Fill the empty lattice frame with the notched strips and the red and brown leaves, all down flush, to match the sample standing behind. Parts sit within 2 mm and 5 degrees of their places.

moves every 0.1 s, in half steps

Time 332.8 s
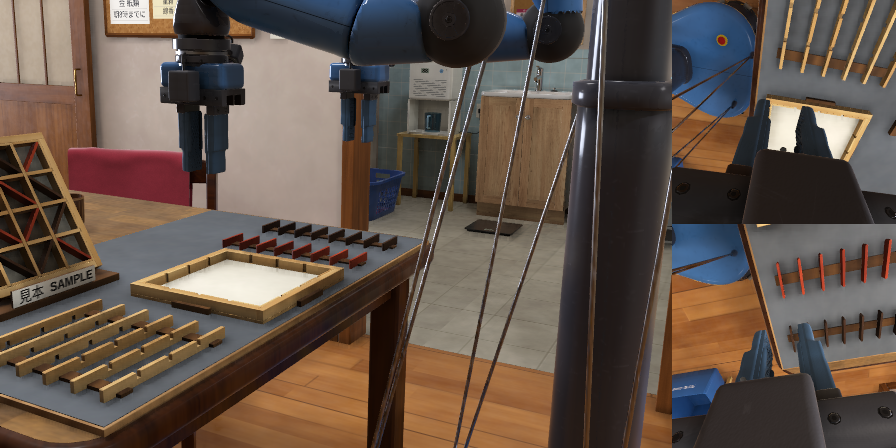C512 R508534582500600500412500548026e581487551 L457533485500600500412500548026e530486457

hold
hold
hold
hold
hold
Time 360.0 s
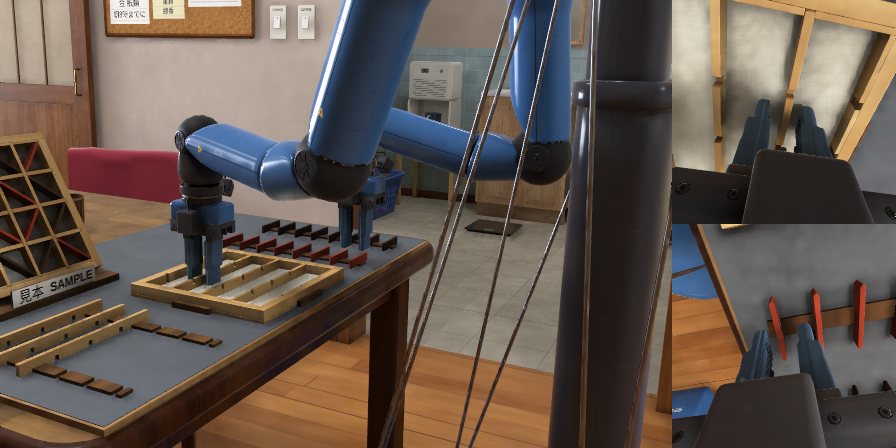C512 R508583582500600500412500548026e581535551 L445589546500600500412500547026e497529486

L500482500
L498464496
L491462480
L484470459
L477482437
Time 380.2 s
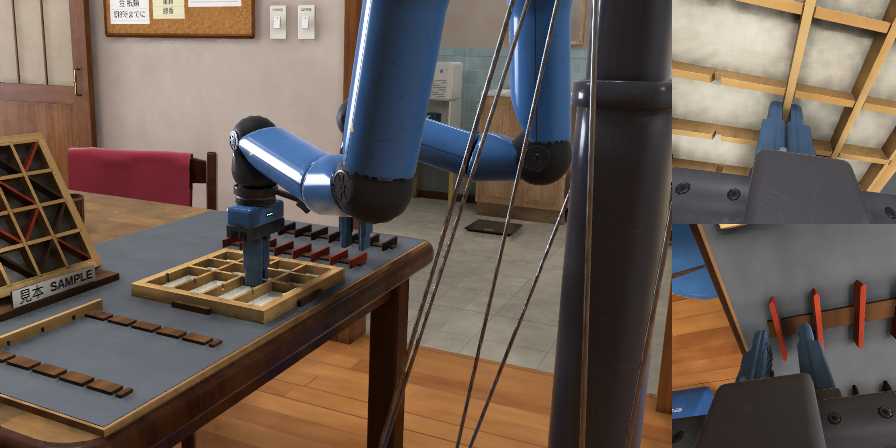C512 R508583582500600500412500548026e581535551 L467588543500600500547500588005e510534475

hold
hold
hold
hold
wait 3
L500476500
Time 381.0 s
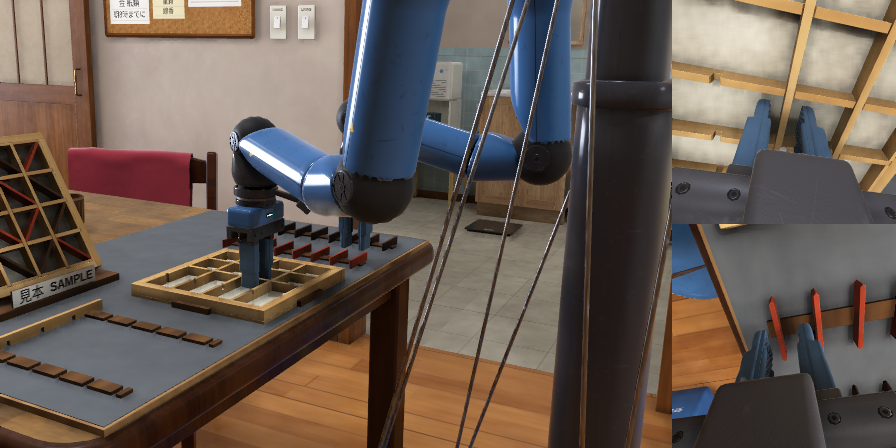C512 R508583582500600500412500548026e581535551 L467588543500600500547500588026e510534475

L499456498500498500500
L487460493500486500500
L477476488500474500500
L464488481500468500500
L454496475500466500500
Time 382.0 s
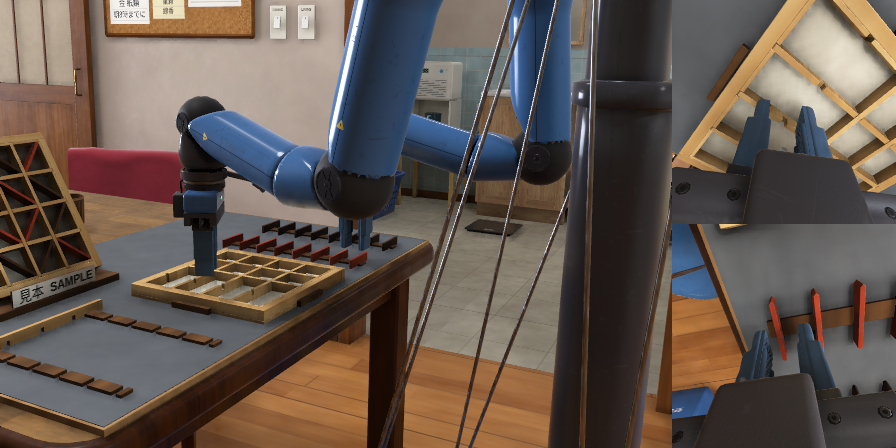C512 R508583582500600500412500548026e581535551 L448581533500600500499500600026e504533476

L451498474500466500500
L451498474500466500500
L451500474500466500500
L453500473500466500500
L451498474501464502500
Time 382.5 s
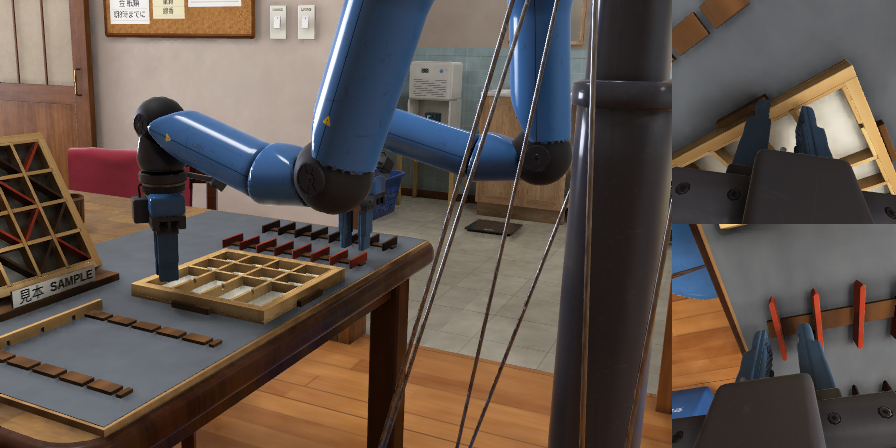C512 R508583582500600500412500548026e581535551 L433580525500600501462500593026e498532477

L451500474498464501500
L451498474498466501500
L453498473500466500500
L451500474500466500500
L451500474501466502500
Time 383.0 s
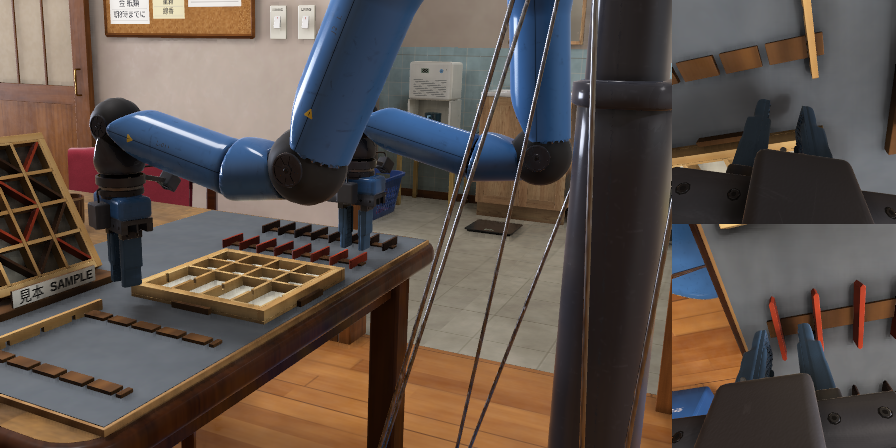C512 R508583582500600500412500548026e581535551 L420581517500600500433500575026e490529478

L451498472501466502500
L453500473500466500500
L454502475498466501500
L464504481498470501500
L478508489500476500500
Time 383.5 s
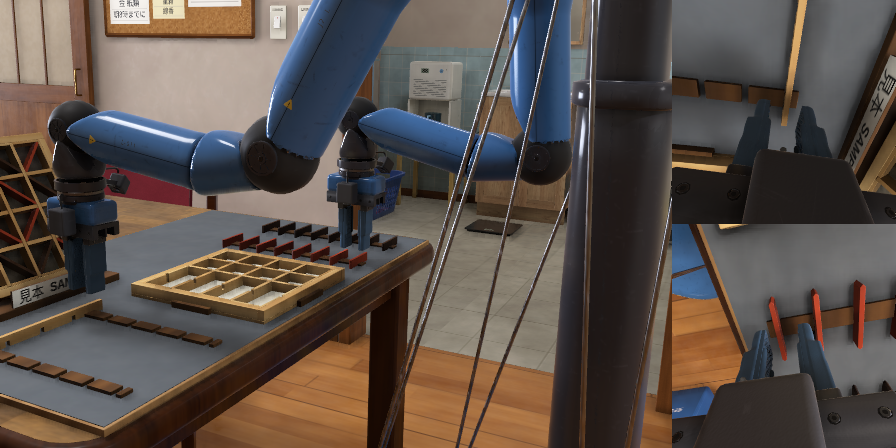C512 R508583582500600500412500548026e581535551 L408581511500600500414500551026e481526478

L490506494501486502500
hold
L502498499500500500500
hold
L498502496
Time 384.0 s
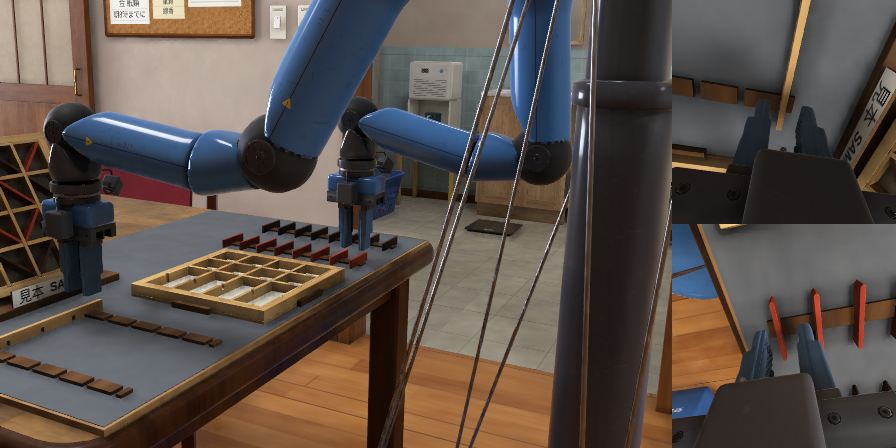C512 R508583582500600500412500548026e581535551 L407582511500600500412500547026e480525478

L486512475
L474522453
L474526448
L479524457
L487518477
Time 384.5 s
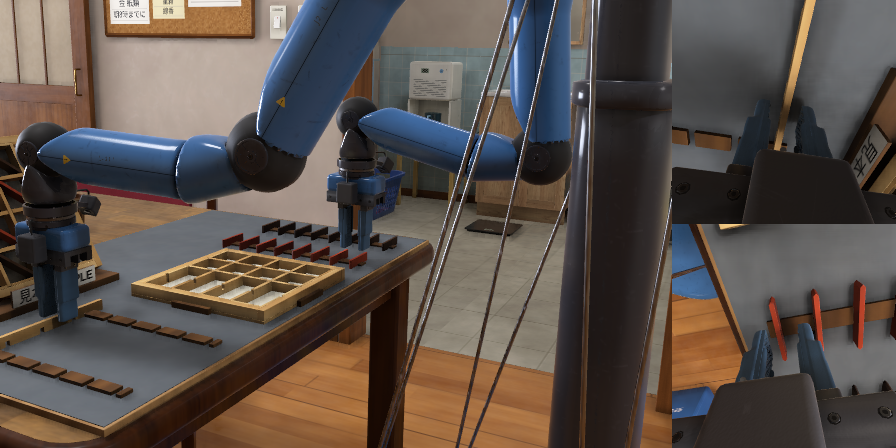C512 R508583582500600500412500548026e581535551 L401588500500600500412500547026e477524475

L496512493
L500506500
hold
L500500500
L500500500500500500474
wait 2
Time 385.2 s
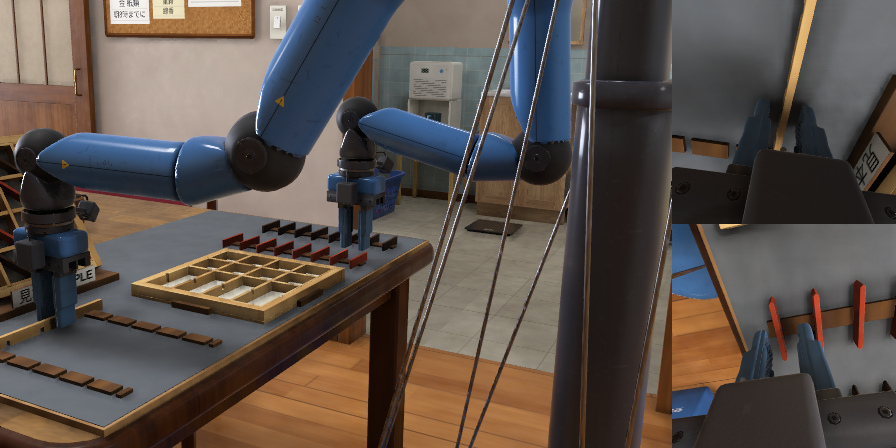C512 R508583582500600500412500548026e581535551 L401590499500600500412500547026e477524475

hold
hold
hold
hold
hold
R507502501 L500478500
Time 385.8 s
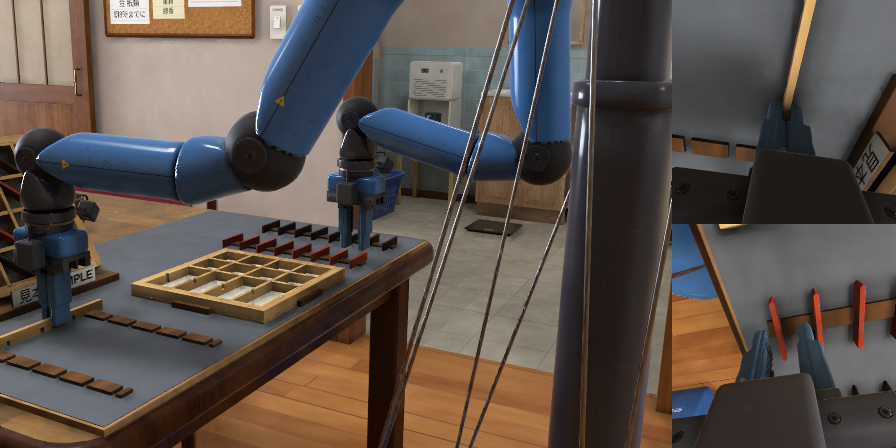C512 R508583582500600500412500548026e581535551 L401589500500600500412500547005e477524475

R512502500 L503458501500502500500
R509500500500498500500 L515458506500514500500
L527468512500528500500
L538482520500536500500
L549494526499538498500
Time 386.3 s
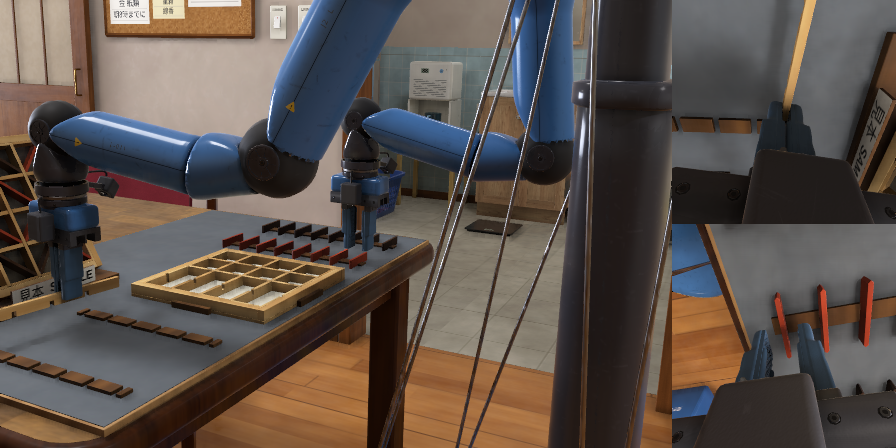C512 R509583582500600500412500547026e582535551 L407580502499600501422499563005e482527475

L554500527499538498500
L553500530500538500500
L552500528500538500500
L554500527500538500500
L554500527500538500500
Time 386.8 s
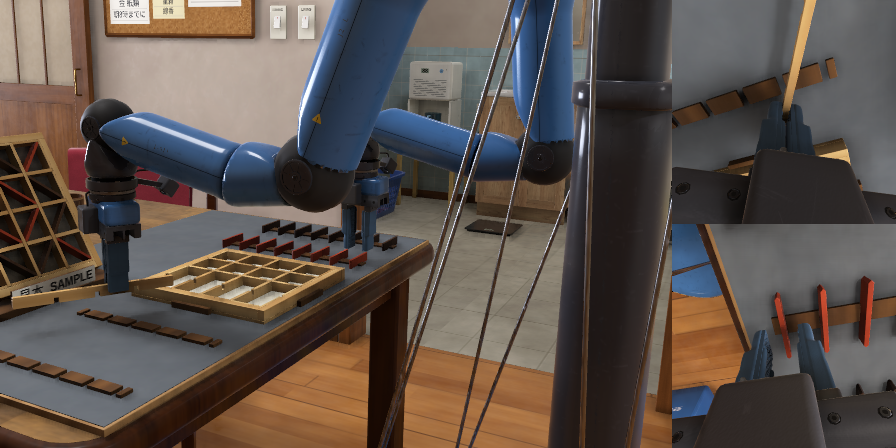C512 R509583582500600500412500547026e582535551 L422580510499600500450500587005e493531474

L552500528500536500500
R500500500 L552500528499536498500
L553500526499538498500
L554500527502538499500
L552500528502536499500
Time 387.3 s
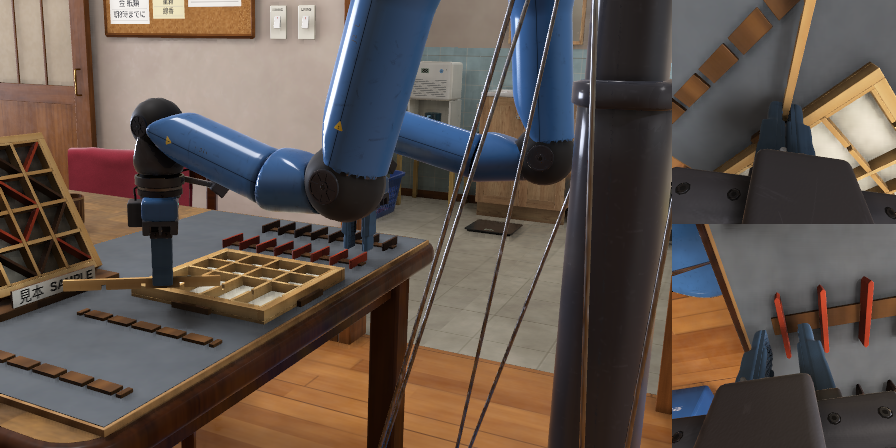C512 R509583583500600500412500547026e582535551 L435580517500600500481500598005e502533473

L552500528500538500500
L552500528500538500500
L554500527500538500500
L553502526499538498500
L553506526499536498500
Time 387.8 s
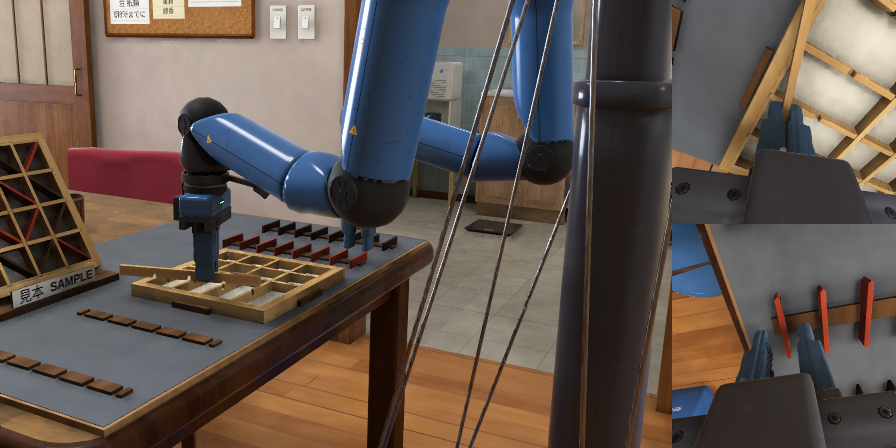C512 R509583582500600500412500547026e582535551 L451581526499600500522500598005e508534471

L549510528502536499500
L538510523502534499500
L525510512500528500500
L512506505500514500500
hold
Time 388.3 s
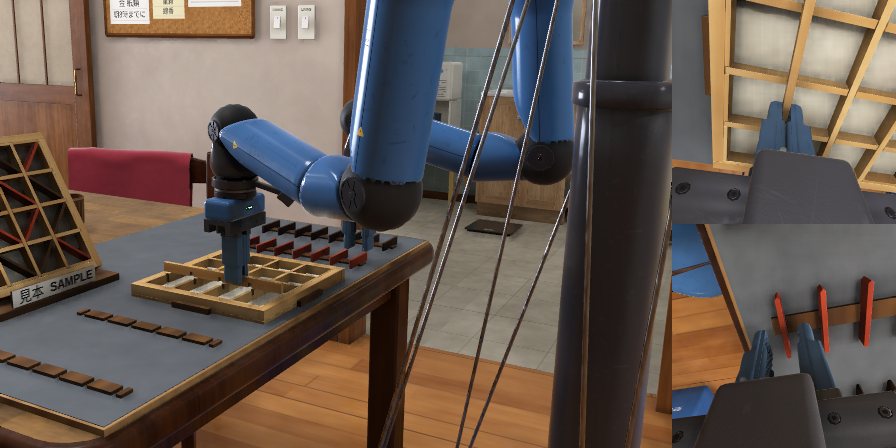C512 R509583582500600500412500547026e582535551 L460583530500600500547500588005e512535470

hold
hold
L500500500
L500504500
L500510500
L502514499
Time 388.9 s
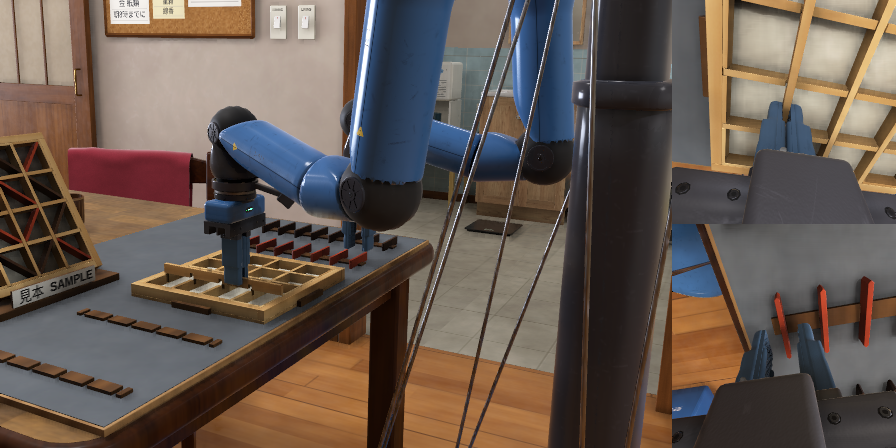C512 R509583582500600500412500547026e582535551 L460584530500600500547500588005e512535470

hold
L500502500
L500500500
hold
L500500500
L500506500
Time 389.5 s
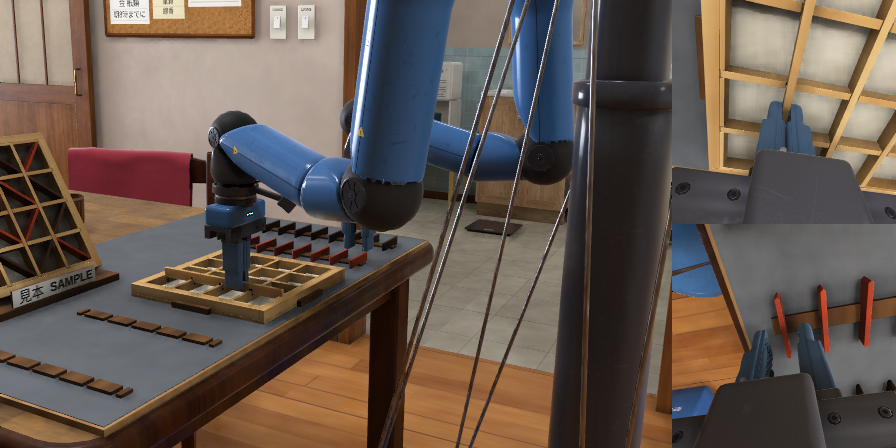C512 R509583582500600500412500547026e582535551 L460585530500600500547500588005e512535469

L500512500
L500514500
L500512500
L500506500
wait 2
L500502500500500500521
hold
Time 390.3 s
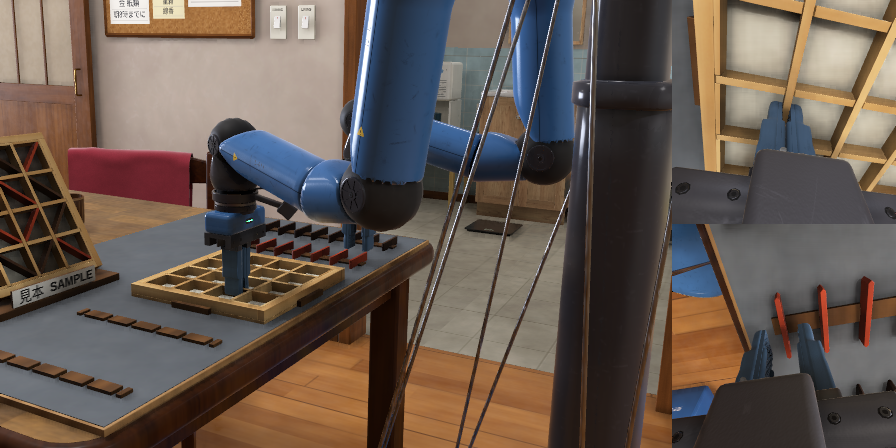C512 R509583582500600500412500547026e582535551 L460588530500600500547500588005e512535470

hold
hold
hold
hold
hold
hold
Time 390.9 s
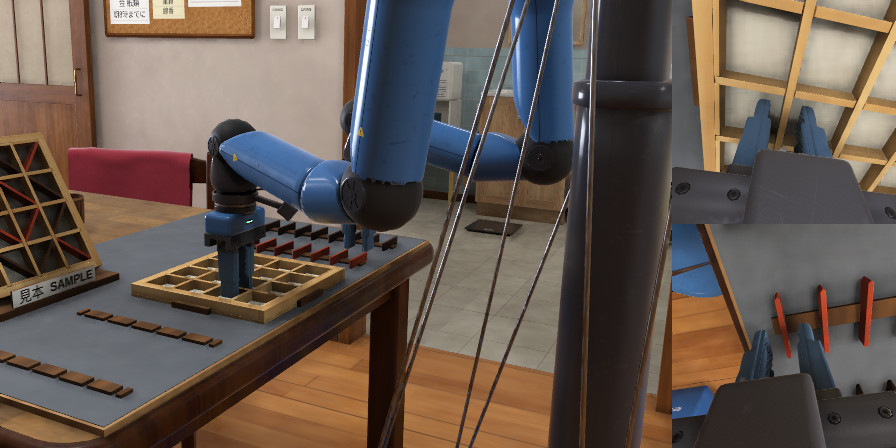C512 R509583582500600500412500547026e582535551 L460589530500600500547500588026e512535469

R499518498 L500476500
R499534498 L498456496
R502528499 L487462477
R502516499498502501474 L477476454
L464488431500500500500
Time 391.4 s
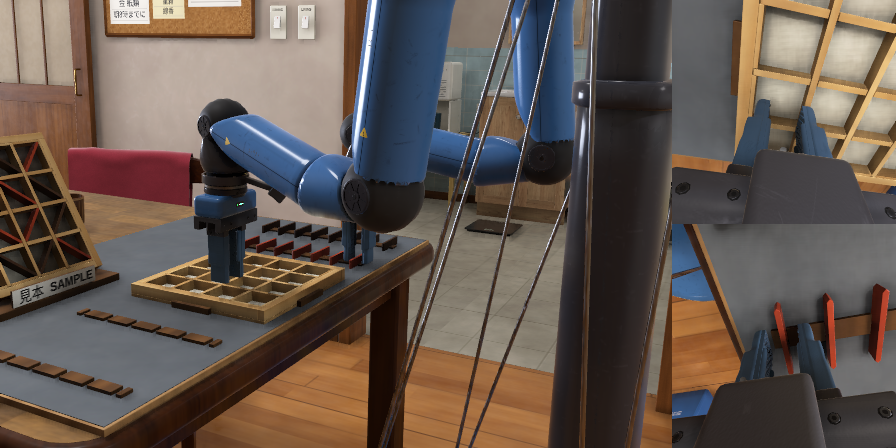C512 R510589582500600499412500548024e583535550 L457580523500600500547500588026e512535468

L454496413
L451496406
R500500500 L451492406
L451490406
L451488406
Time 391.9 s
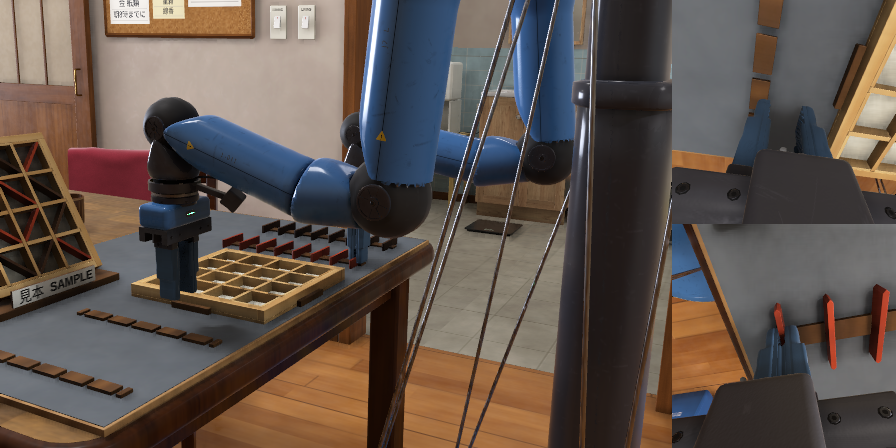C512 R509589582500600499412500548004e583535550 L443578497500600501547499588026e514535464

L450486404
L450488409
L462492432
L476494456
L488496479
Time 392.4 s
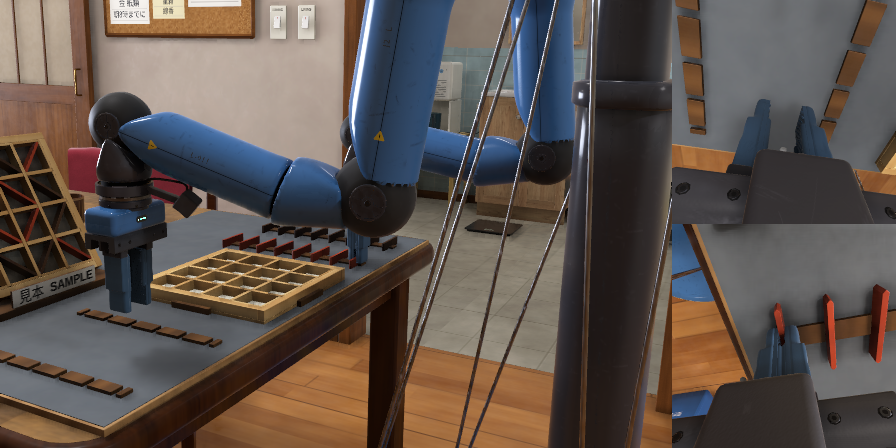C512 R509589582500600500412500548004e583535550 L433576479500600501547499588026e509535463

hold
L500500500
hold
R500496500
R500478500
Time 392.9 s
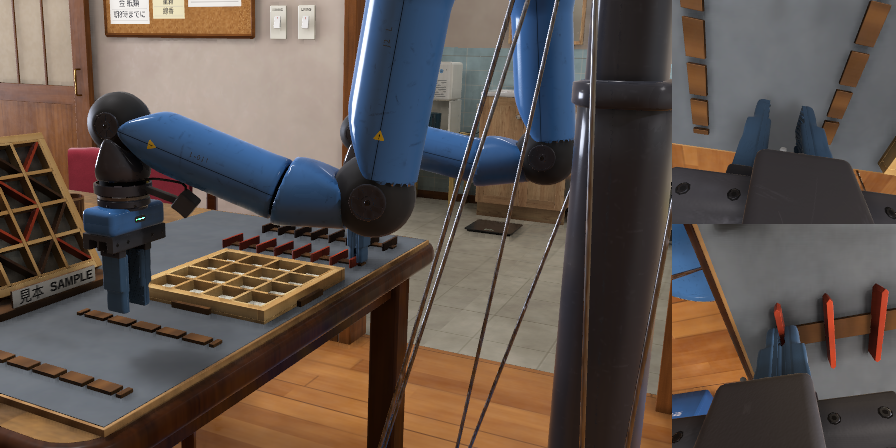C512 R509588582500600500412500548004e583535550 L433576479500600500547500588026e509535463

R498460496500498500500
R487460480500488500500
R475470459500480500500
R462482439500476500500
R451492424500474500500
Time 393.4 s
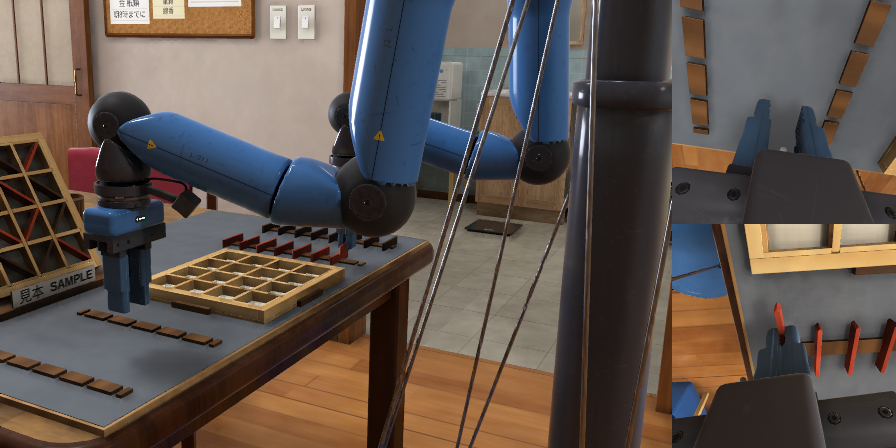C512 R504580574500600500407500536004e580535553 L433576479500600500547500588026e509535463

R448498419500474500500
R447500417498474501500
R447500417497474499500
R447500417497472499500
R447500417498472501500
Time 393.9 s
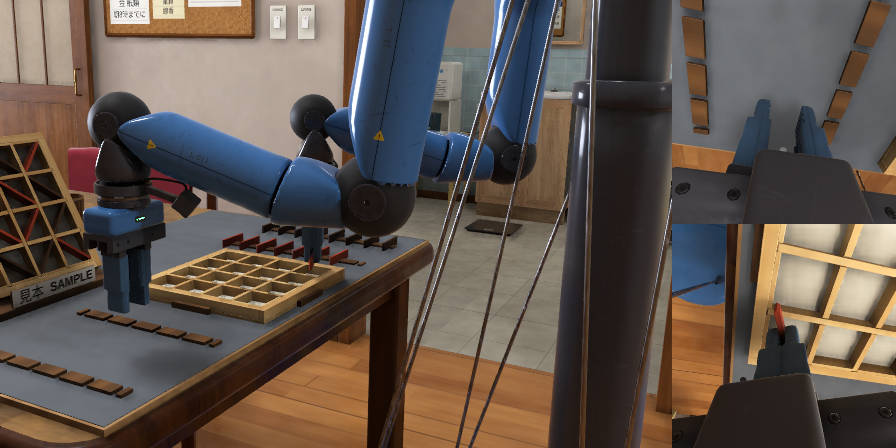C512 R488580548500600501400500508004e568536556 L433576479500600500547500588026e509535463

R447500417498474501500
R446500415498474501500
R446500415498474501500
R447504417498474501500
R449510421498474501500
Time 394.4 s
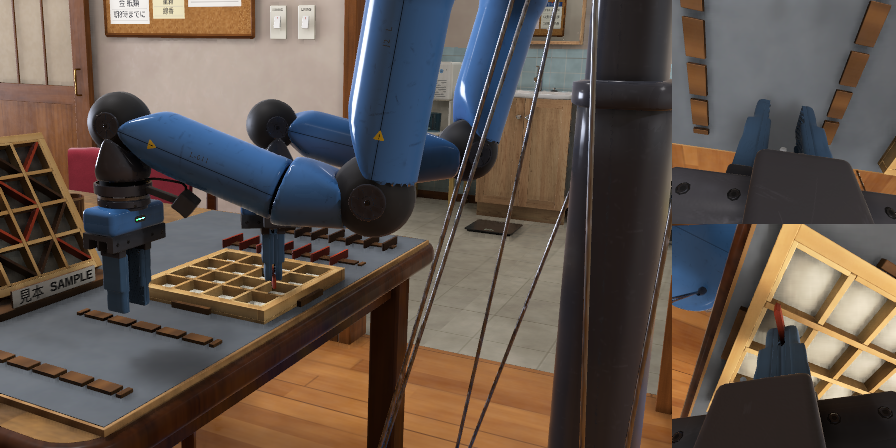C512 R473581525500600500401500483004e551533550 L433576479500600500547500588026e509535463

R462510439498476501500
R476510461500480500500
R489506483
R498500496498498501500
R500500500
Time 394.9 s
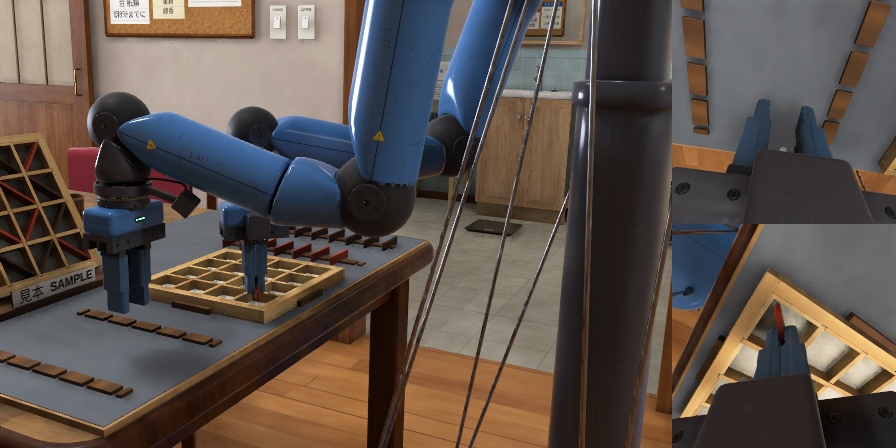C512 R469583518500600500404500472004e543531546 L433576479500600500547500588026e509535463

hold
hold
R503502501
R504504500
R504508500
R503512501
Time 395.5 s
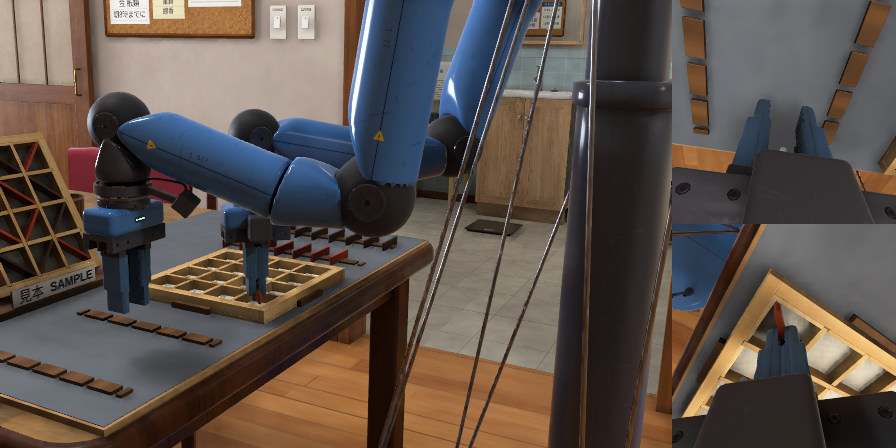C512 R469584518500600500404500472004e544531546 L433576479500600500547500588026e509535463

R500516500
R500516500
R500514500
R500512500
R500508500
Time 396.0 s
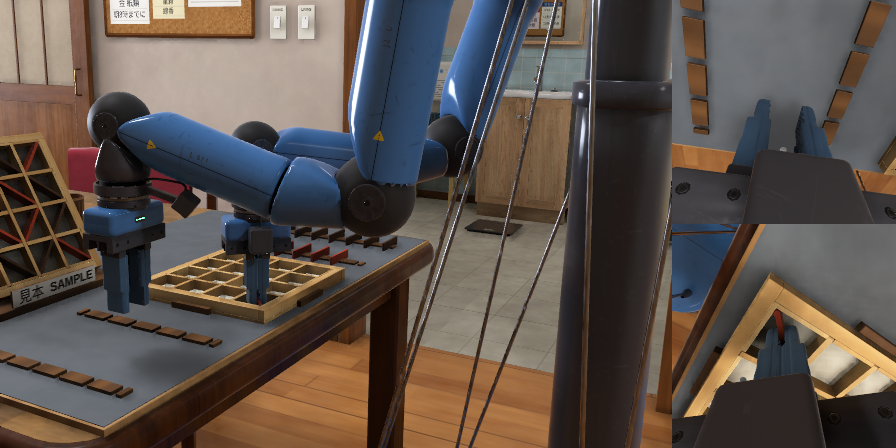C512 R469588518500600500404500472004e544531546 L433576479500600500547500588026e509535463

hold
hold
R500504500502500499514
R500504500502500499510
hold
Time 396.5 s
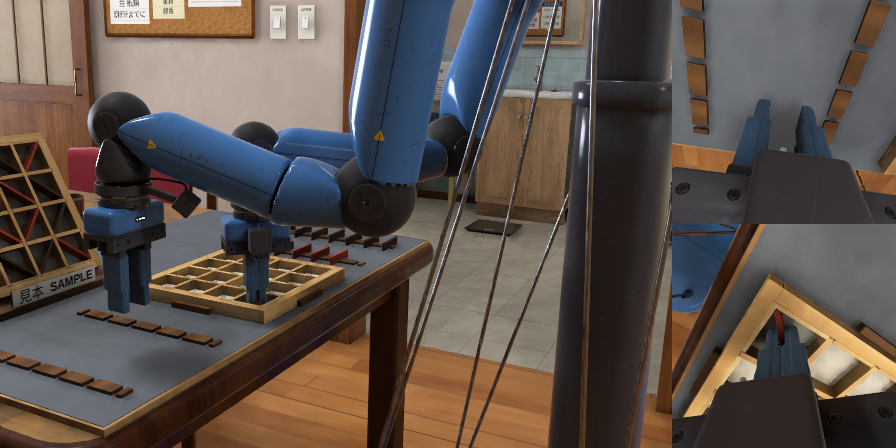C512 R469588518500600499404500472004e544531546 L433576479500600500547500588026e509535463

hold
hold
hold
hold
hold
R500476500
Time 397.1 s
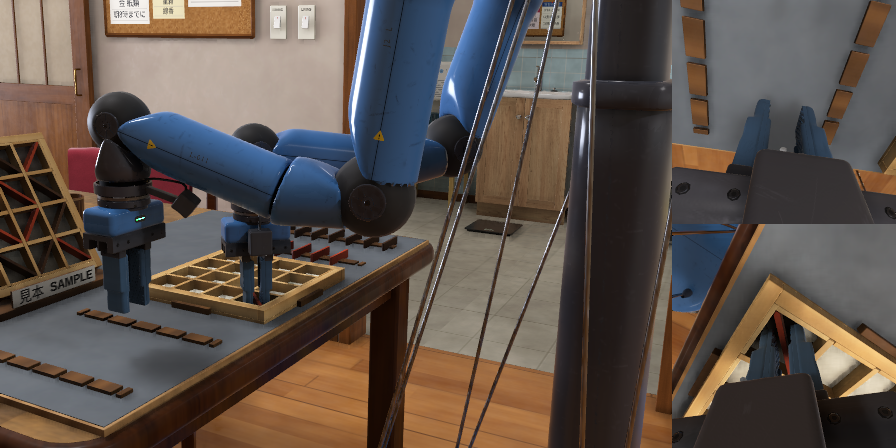C512 R469589518500600500404500472014e544531546 L433576479500600500547500588026e509535463

R502456504500502500513
R513460520500508500500
R526476543500514500500
R538488564500518500500
R546496580500518500500
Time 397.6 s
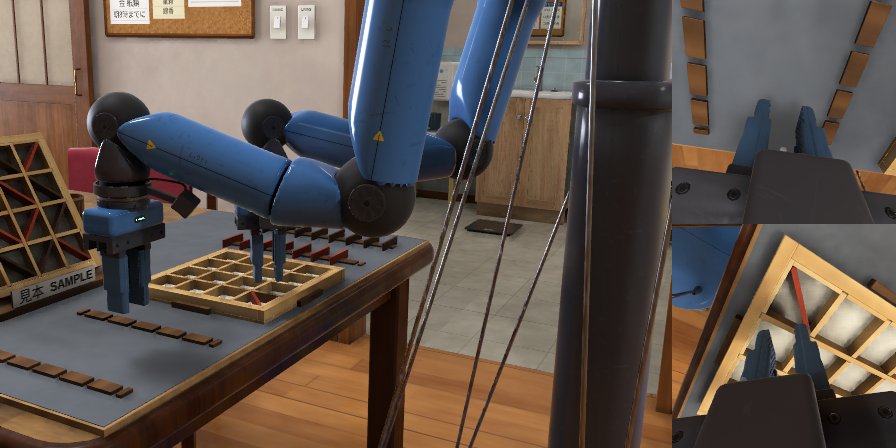C512 R474580526500600500402500481027e550533550 L433576479500600500547500588026e509535463

R552500586500518500500
R552500586502518499500
R552500586502520499500
R549502585502520499500
R550502587502518499500
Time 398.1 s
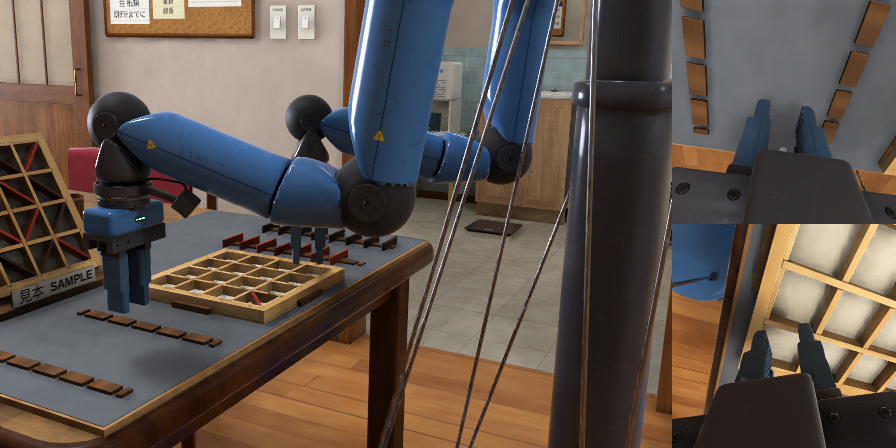C512 R488580548500600499400500498027e567536556 L433576479500600500547500588026e509535463

R550500587500518500500
R550500587500518500500
R550500587502518499500
R550500587503520501500
R550500587503520501500
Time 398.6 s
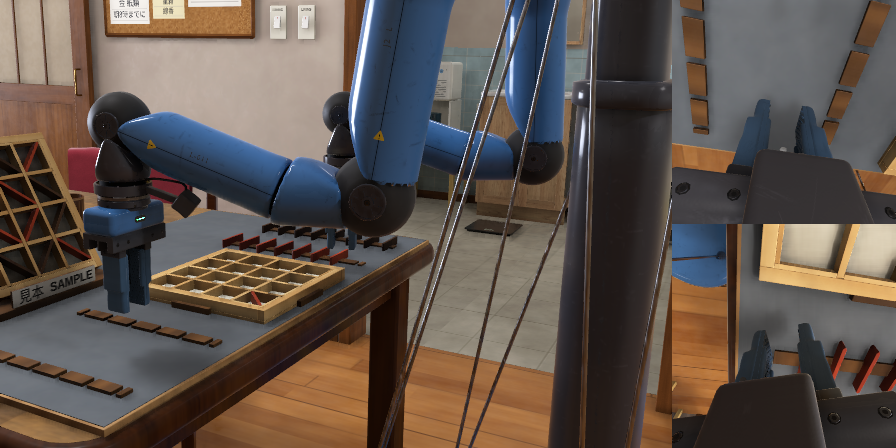C512 R503580574499600499402499517027e579535553 L433576479500600500547500588026e509535463

R550500587502518499500
R550500587502518499500
R551502588504520498500
R551502588504520498500
R548506588502518499500
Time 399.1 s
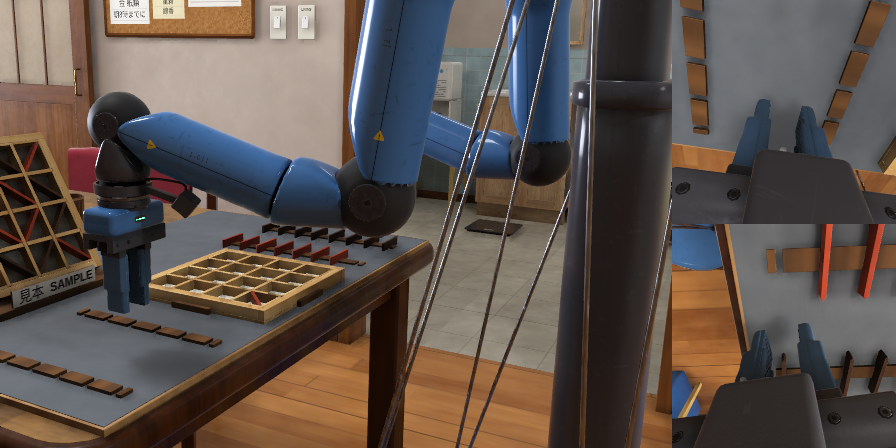C512 R518580598499600500407500535027e579535549 L433576479500600500547500588026e509535463

R546512584502518499500
R538514566502516499500
R524512544502514499500
R510506522
hold
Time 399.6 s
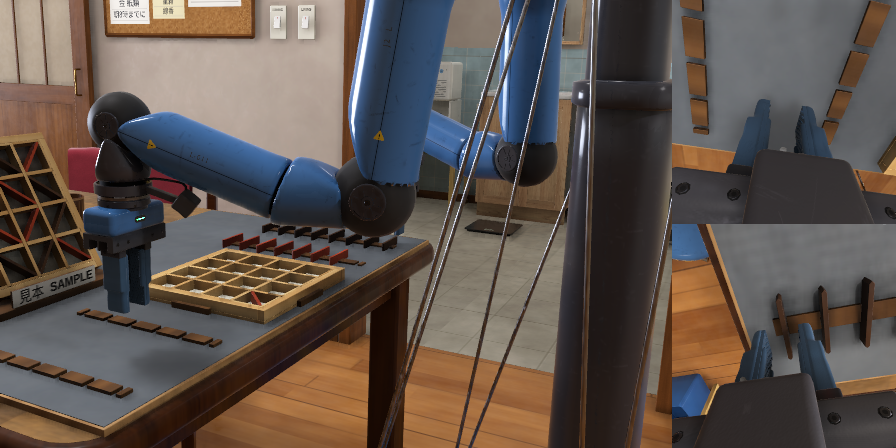C512 R526583613499600500412500548027e574535550 L433576479500600500547500588026e509535463

R500500500
hold
R500504500
R500518500
R499530498
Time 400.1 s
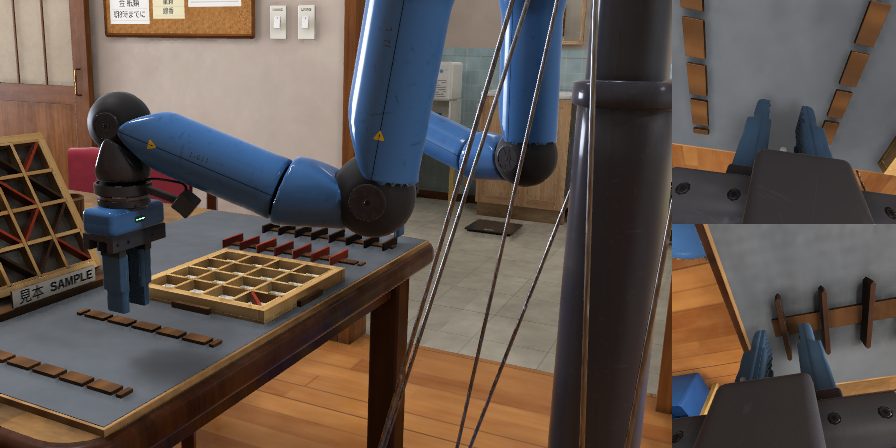C512 R526585613500600500412500547027e575535550 L433576479500600500547500588026e509535463

R499526498
R500516500
R500508500
hold
hold
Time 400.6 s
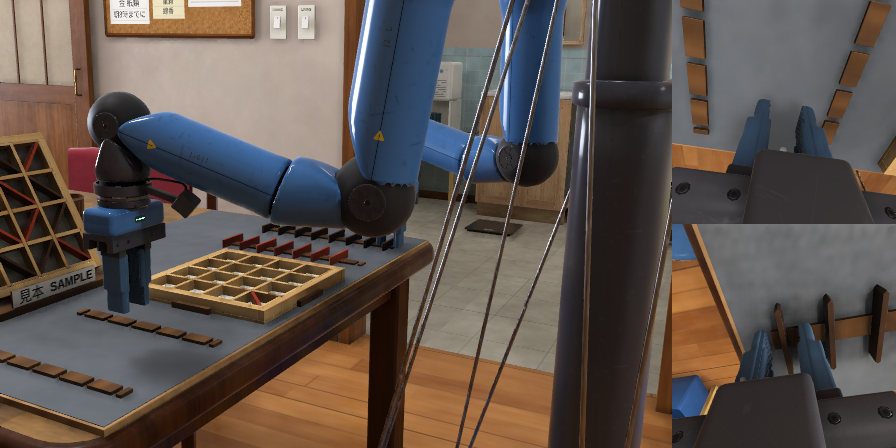C512 R526590613500600500412500547027e575535550 L433576479500600500547500588026e509535463

R500500500500500500473
hold
hold
hold
hold
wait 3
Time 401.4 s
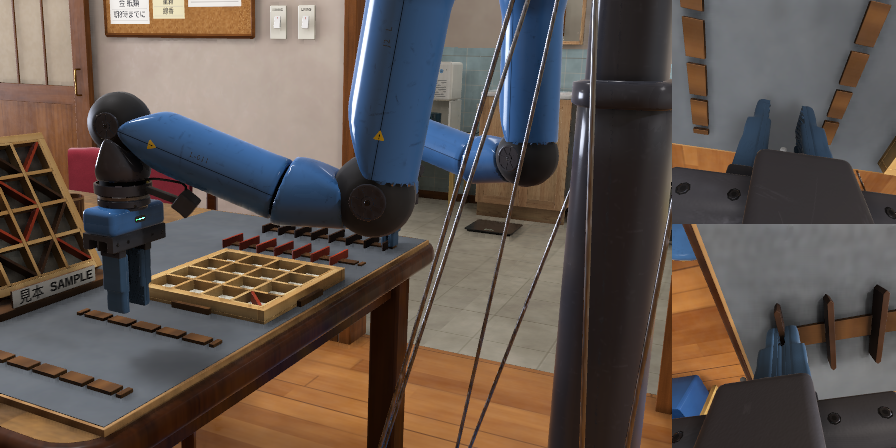C512 R526590613500600500412500547004e575535550 L433576479500600500547500588026e509535463

R500478500
R498458496500502500500
R487458477500510500500
R472468454499516498500
R459482429499520498500
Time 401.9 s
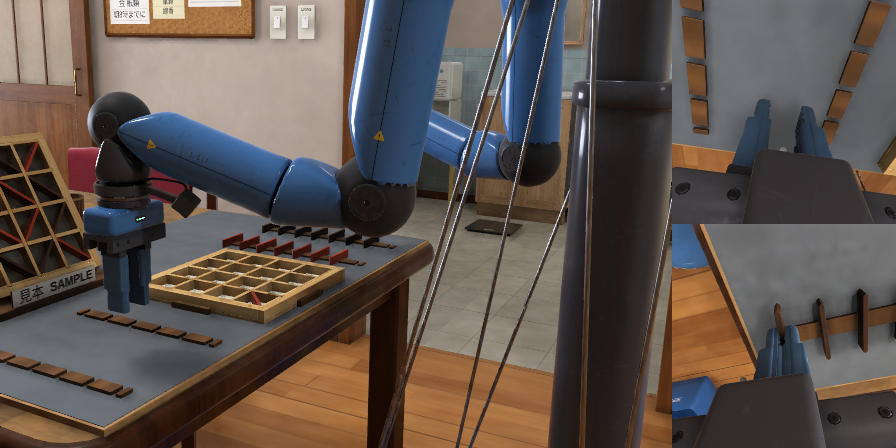C512 R523581608500600501415500553004e576535549 L433576479500600500547500588026e509535463

R448494414498524501500
R444498407499524503500
R443500406498524501500
R443500406498524501500
R443500406498522501500
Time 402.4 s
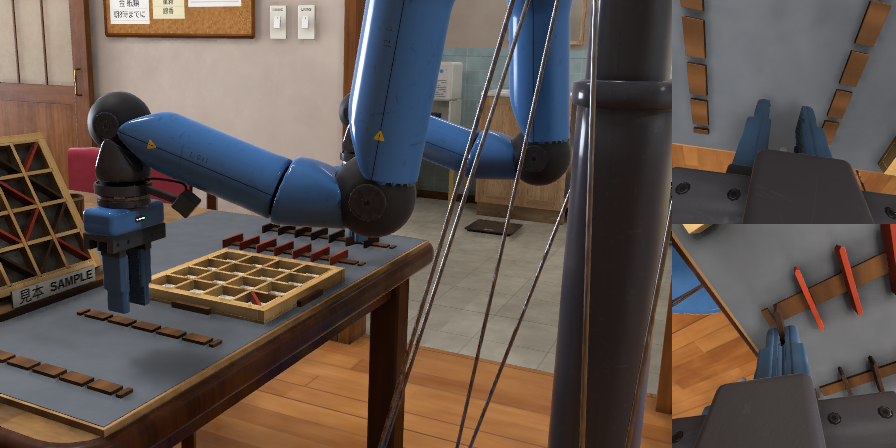C512 R508580583501600501430500571004e580535552 L433576479500600500547500588026e509535463

R443500406498522501500
R443500406498524501500
R443500406498524501500
R442500407496524502500
R442500407496524502500
